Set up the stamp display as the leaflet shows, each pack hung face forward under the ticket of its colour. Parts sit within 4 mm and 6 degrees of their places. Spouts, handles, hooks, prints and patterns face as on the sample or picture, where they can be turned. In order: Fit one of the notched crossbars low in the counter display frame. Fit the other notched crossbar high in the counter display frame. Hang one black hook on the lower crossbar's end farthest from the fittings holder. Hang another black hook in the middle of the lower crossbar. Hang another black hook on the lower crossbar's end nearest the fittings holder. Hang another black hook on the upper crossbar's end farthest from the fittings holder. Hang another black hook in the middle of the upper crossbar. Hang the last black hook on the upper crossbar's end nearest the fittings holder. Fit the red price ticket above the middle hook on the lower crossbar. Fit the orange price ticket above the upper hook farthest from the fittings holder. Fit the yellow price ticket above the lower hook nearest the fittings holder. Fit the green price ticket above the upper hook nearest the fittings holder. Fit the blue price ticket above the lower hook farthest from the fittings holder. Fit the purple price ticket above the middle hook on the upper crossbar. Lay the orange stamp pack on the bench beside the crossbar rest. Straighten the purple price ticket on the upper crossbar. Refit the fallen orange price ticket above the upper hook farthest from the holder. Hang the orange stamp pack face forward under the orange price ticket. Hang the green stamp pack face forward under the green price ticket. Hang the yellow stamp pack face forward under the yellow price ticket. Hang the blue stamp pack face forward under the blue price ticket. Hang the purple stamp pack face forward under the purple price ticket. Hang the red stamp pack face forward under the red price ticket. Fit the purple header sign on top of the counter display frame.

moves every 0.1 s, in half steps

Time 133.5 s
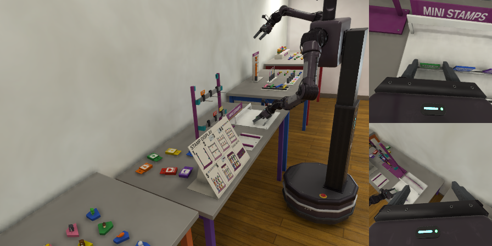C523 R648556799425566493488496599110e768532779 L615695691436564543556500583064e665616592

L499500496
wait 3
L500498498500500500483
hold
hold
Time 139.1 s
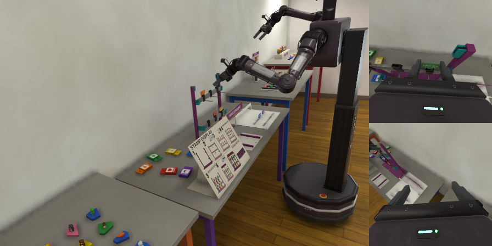C523 R648556799426566493488496599110e768532779 L542611674435562544556500583048e635600592

hold
hold
L504502499500500502500
L504506499501502504500
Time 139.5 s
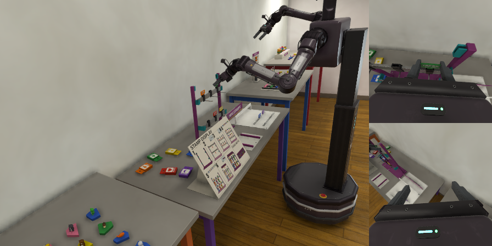C523 R648556799426566493488496599110e768532779 L542612674435561544556500583048e635601592

L502508500503502505500
L500504500503500505500
hold
hold
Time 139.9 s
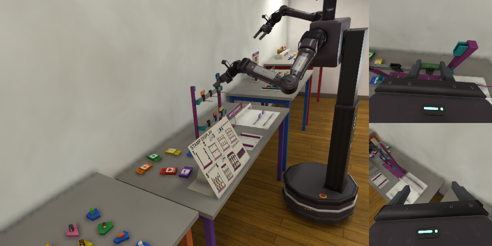C523 R648556799426566493488496599110e768532779 L542613675433559545556500583048e637601590

L502500500500500500516
hold
hold
hold
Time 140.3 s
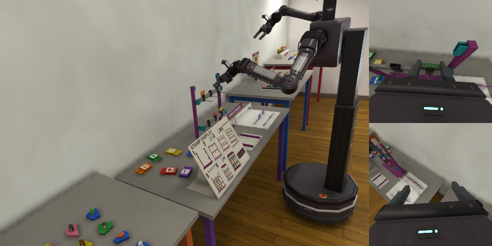C523 R648556799426566493488496599110e768532779 L542613675433559545556500583052e637601590

hold
L502498498
hold
hold
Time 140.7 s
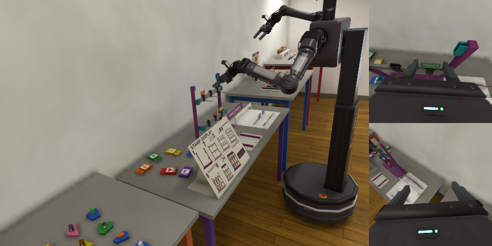C523 R648556799426566493488496599110e768532779 L542613675433559545556500583064e637601590

hold
L529492483e512496481
L557488471
L579502476501504504500
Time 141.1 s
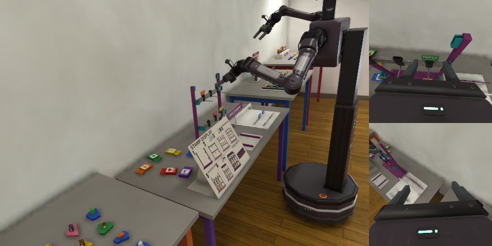C523 R648556799426566493488496599110e768531779 L548612672433559545556500583064e641601586

L590524492501508506500
L592542508502512508500
L590552518500514508500
L588560525501514504500
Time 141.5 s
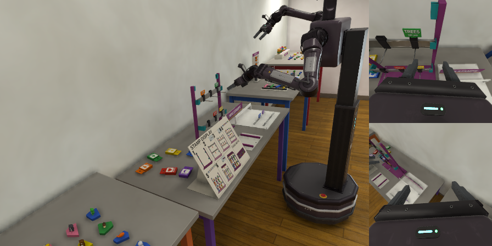C523 R648556799425566493488496599110e768532779 L570622673435555552564504577064e658604577

L585564530502514498500
L583566532504516491500
L581570533503518485500
L578574536502516483500
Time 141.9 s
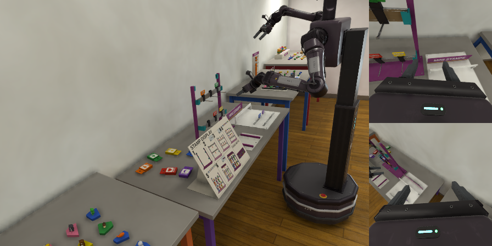C523 R648556799426566493488496599110e768531779 L587637681446559560573497568064e669606575

L576574536502512483500
L574574535501506487500
L572574535498500492500
L571574533497496497500
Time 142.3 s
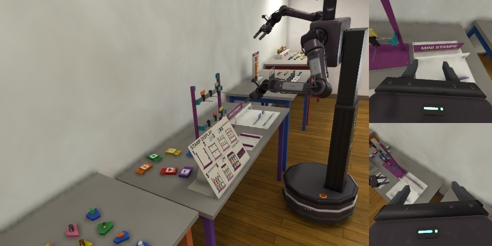C523 R648556799426566493488496599110e768531779 L603654689453563562574490566064e675609578

L569572532498492498500e535522527
L569572532496488501500
L567574532495486503500
L564572530495484503500
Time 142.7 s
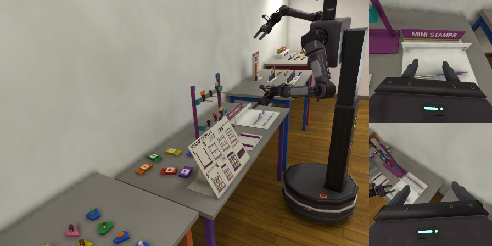C523 R648556799426566493488496599110e768532779 L618671696447564555568493573064e684615585

L562572531495482505500
L556572530495482505500
L547568528495484505500
L529560526495488505500
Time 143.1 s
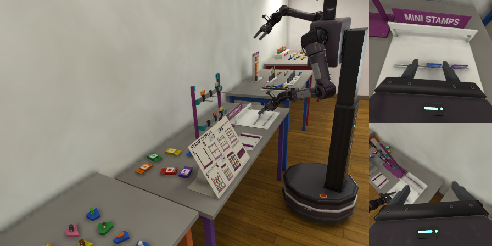C523 R648556799425566493488496599110e768532779 L630686704438564546559499581064e694620600

L509550523497492503500
L490540521500494500500
L479530517
L483516508500500500500
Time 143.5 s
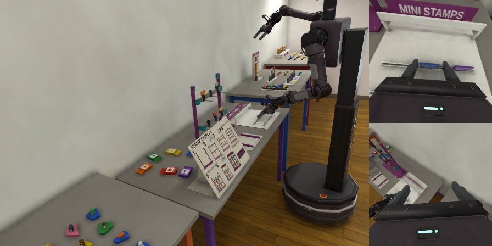C523 R648556799426566493488496599110e768532779 L627695708436564543556500583064e693623610

hold
hold
hold
hold
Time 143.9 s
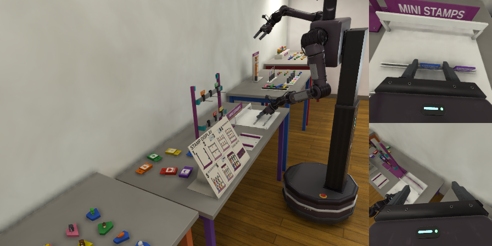C523 R648556799425566493488496599110e768532779 L627695708436564543556500583064e693623611

hold
hold
L497500497
hold
hold
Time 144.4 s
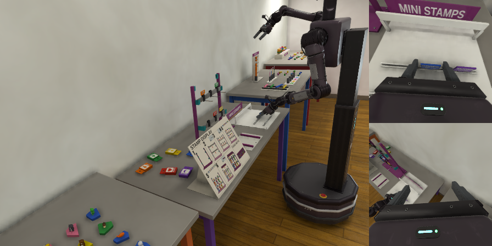C523 R648556799425566493488496599110e768532779 L627695708436564543556500583064e693623611

hold
L500498498500500500483
hold
hold
hold
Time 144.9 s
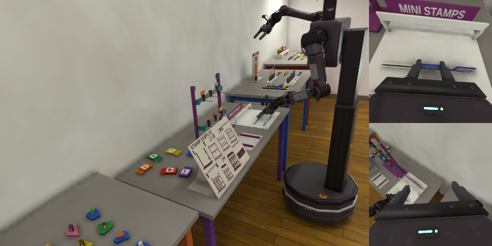C523 R648556799425566493488496599110e768532779 L627695708436564543556500583048e693623611

hold
hold
hold
hold
L502470498
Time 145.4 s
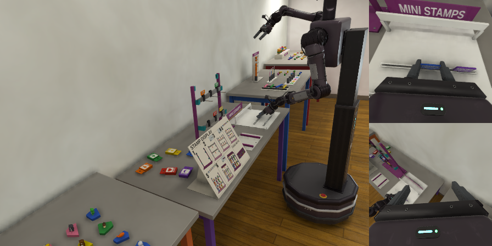C523 R648556799425566493488496599110e768532779 L627694708436564543556500583048e693623611

L499442496502500500500
L485436487508504500500
L468440475515508501500
L448442463521512503500
